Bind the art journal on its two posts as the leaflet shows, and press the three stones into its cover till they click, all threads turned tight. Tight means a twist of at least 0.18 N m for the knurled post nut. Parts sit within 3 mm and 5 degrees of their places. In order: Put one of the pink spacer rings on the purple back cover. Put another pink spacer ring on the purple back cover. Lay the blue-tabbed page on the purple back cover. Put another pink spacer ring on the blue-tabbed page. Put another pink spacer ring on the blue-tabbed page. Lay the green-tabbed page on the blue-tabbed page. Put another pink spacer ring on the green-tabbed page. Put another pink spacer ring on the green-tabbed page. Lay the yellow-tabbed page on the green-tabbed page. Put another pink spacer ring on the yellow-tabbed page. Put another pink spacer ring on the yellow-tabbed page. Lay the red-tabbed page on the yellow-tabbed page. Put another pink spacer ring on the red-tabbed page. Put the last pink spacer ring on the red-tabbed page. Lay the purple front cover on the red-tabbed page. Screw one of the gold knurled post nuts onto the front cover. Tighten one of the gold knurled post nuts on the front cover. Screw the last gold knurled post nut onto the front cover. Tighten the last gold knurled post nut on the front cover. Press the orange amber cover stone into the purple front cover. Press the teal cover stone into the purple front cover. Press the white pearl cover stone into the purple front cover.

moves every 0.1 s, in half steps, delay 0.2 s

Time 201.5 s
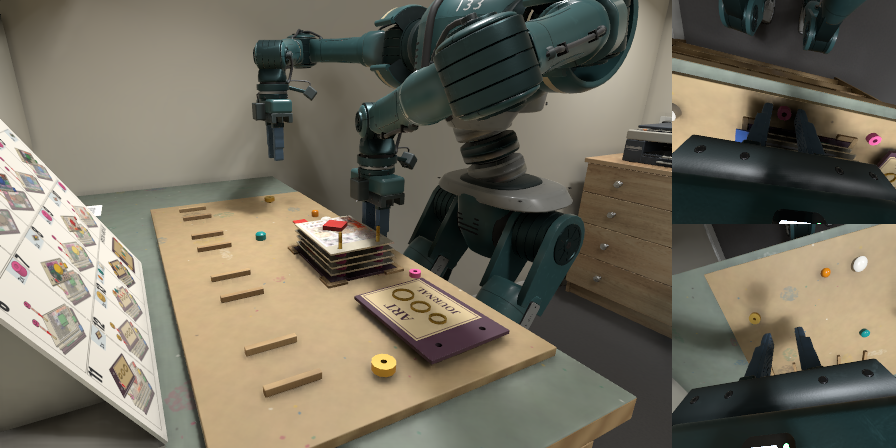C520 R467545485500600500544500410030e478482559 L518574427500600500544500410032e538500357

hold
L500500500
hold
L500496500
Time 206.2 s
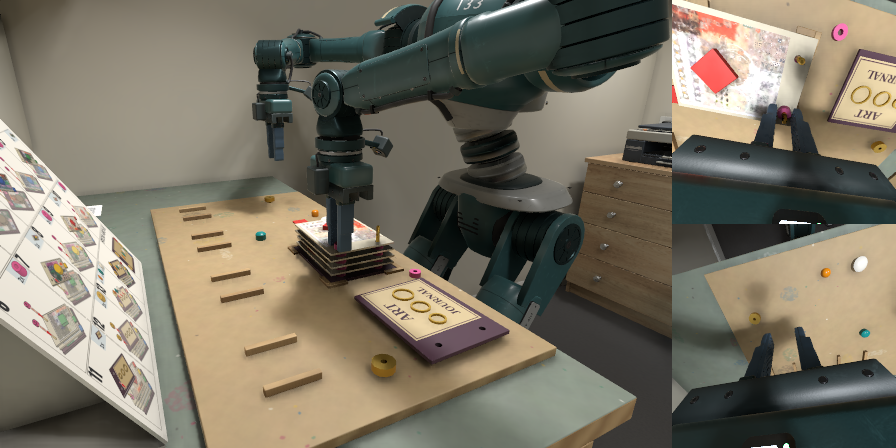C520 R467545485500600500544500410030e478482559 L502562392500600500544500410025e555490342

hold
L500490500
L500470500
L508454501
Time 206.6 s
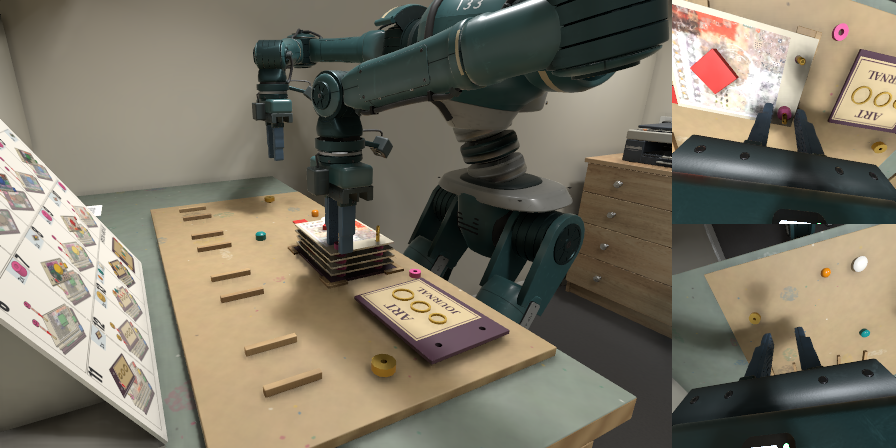C520 R467545485500600500544500410030e478482559 L502562392500600500544500410030e555490342

L524444499500502500500
L548454501500516500500
L575478500500542498500
L589504502500556498500
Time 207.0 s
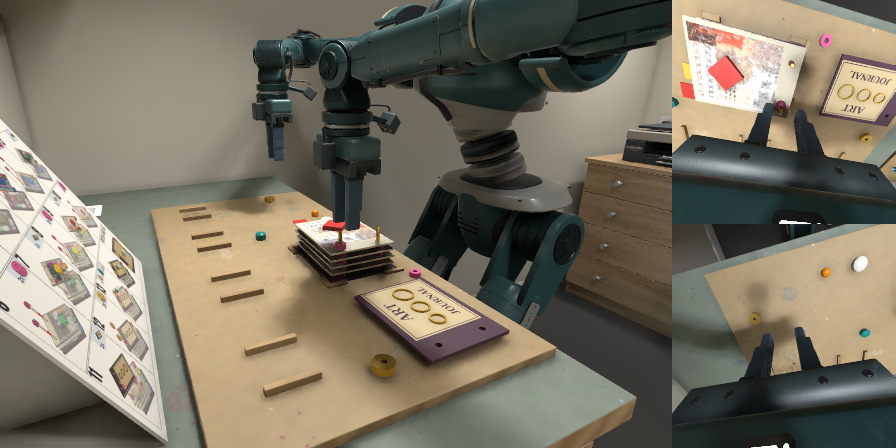C520 R467545485500600500544500410030e478482559 L505552392499600500542500409030e557486341

L593520501500554500500
L581538501500544500500e550512487
L560558502500532498500e531518492
L536564501500518498500
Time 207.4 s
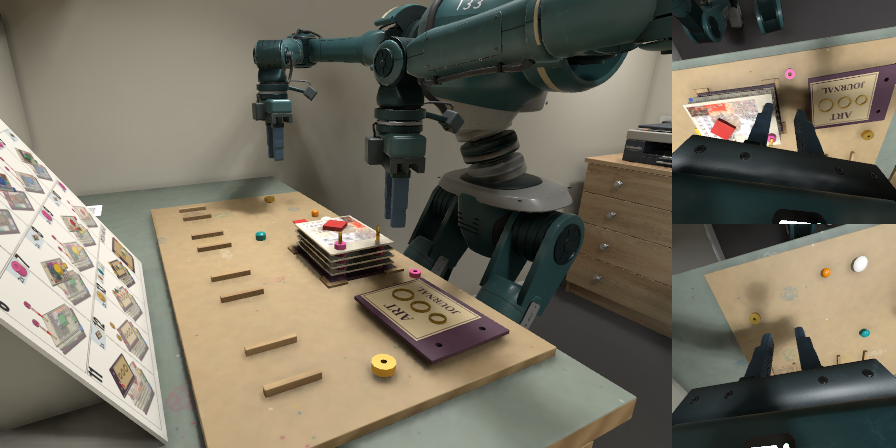C520 R467545485500600500544500410030e478482559 L524553393499600500505500400030e570486336

L516554500
L506534501
L500516500
hold
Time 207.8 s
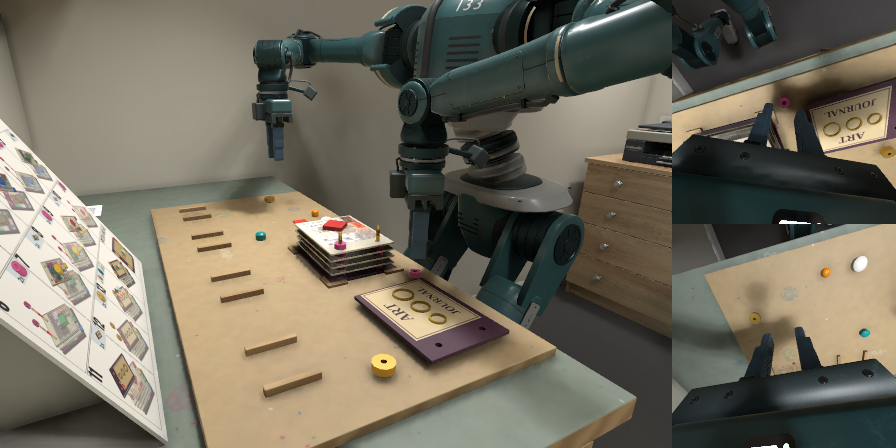C520 R467545485500600500544500410030e478482559 L531566393500600500493500400030e574491335

L500500500
hold
L500508500
L498522500
L498532500
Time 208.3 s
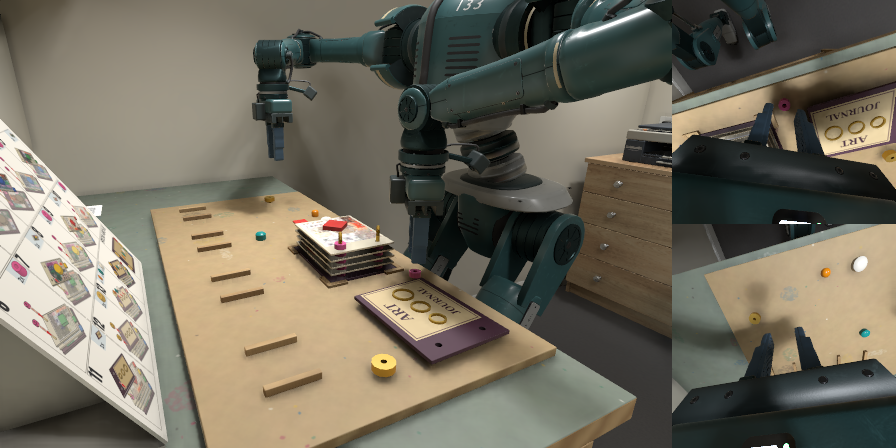C520 R467545485500600500544500410030e478482559 L531567393500600500493500400030e574492335

L500532500
L500524500500500500483
L500512500
hold
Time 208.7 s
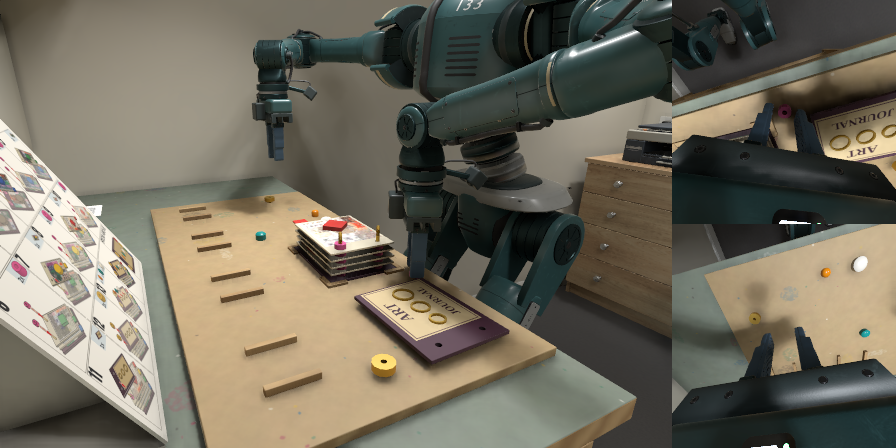C520 R467545485500600500544500410030e478482559 L531573393500600500493500400030e573495335

hold
hold
L500500500500500500494
L500488500
L500470500
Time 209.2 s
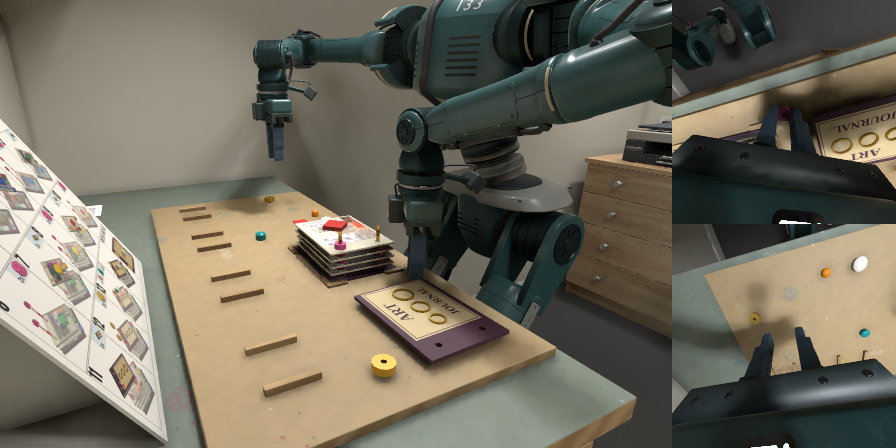C520 R467545485500600500544500410030e478482559 L531574393500600500493500400017e573495336

L498452500
L496438501
L487432506500494500500
L474430511500484500500
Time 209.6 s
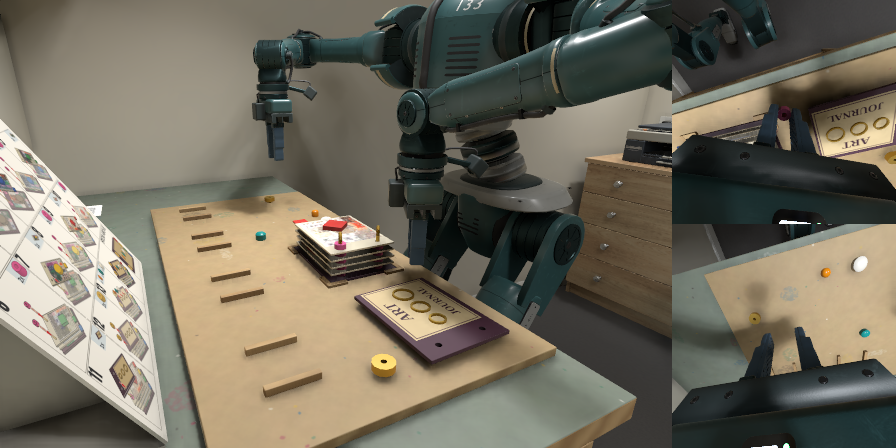C520 R467545485500600500544500410030e478482559 L531566393500600500493500400017e574493335

L463440517500466500500e460468511
L453456522500444500500
L451472521500438500500
L459484519500450500500
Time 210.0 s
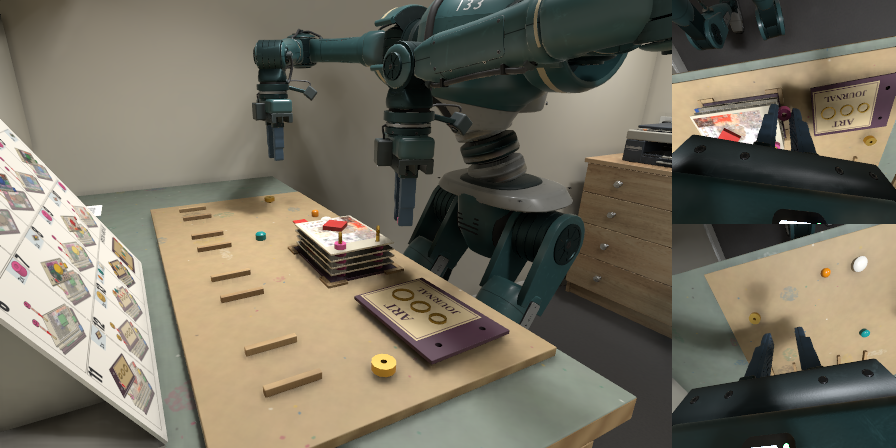C520 R467545485500600500544500410030e478482559 L524552396500600500513500401017e569486336

L474494513500468500500
L489498507
hold
hold
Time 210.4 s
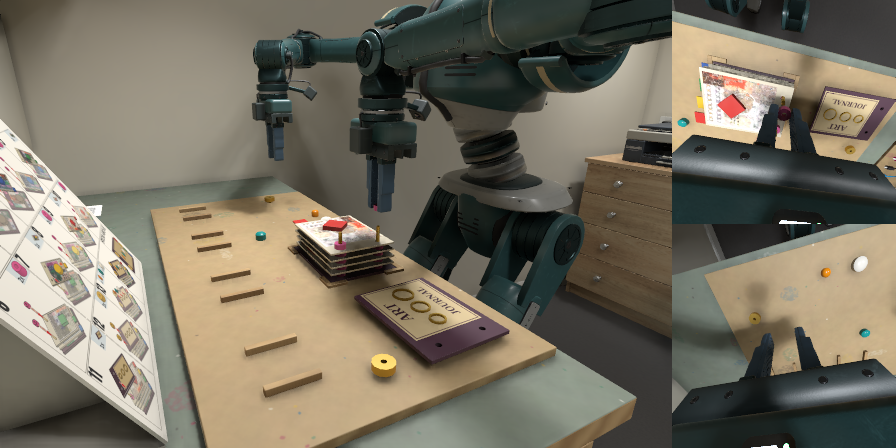C520 R467545485500600500544500410030e478482559 L517549400500600500544500410017e560485339

hold
hold
hold
L500502498
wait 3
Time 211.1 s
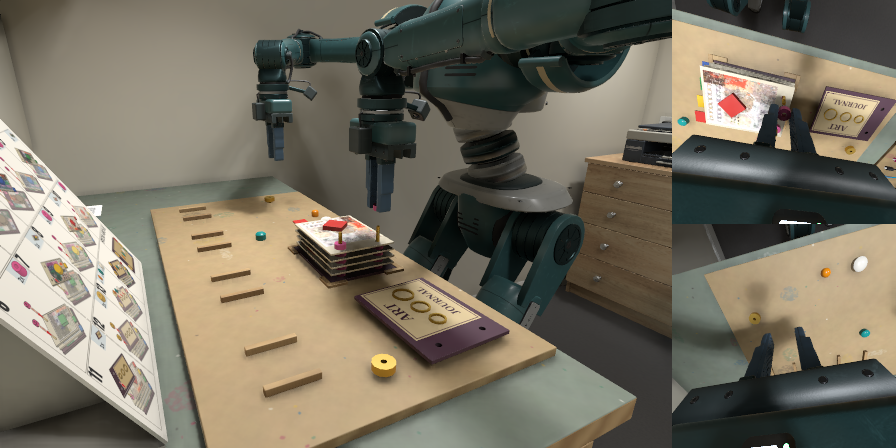C520 R467545485500600500544500410030e478482559 L517549399500600500544500410017e560485339

L500514500
L500528500
L500528500
L498522500
L498520500
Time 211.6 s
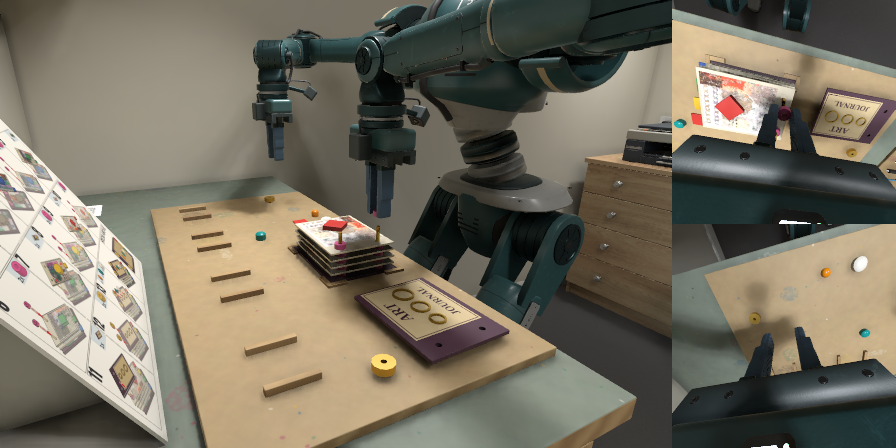C520 R467545485500600500544500410030e478482559 L517552399500600500544500410017e560486339

L500520500
L500530500
L500538500
L500526500
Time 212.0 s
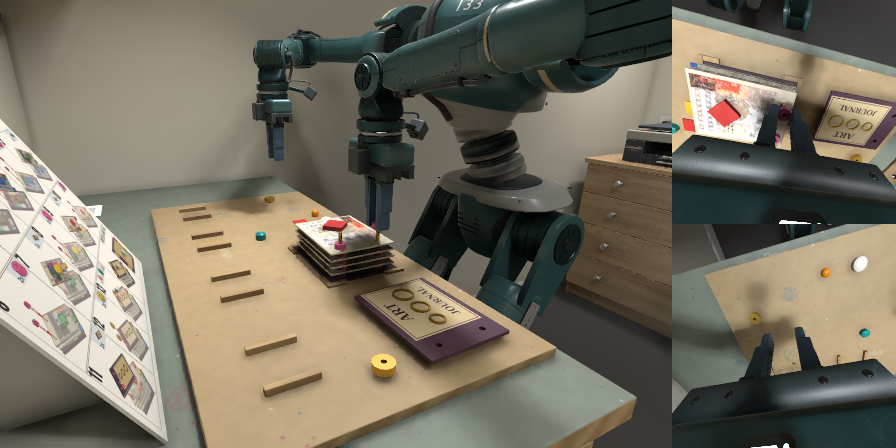C520 R467545485500600500544500410030e478482559 L517557399500600500544500410017e560489340

hold
hold
L500502500500500500513
hold
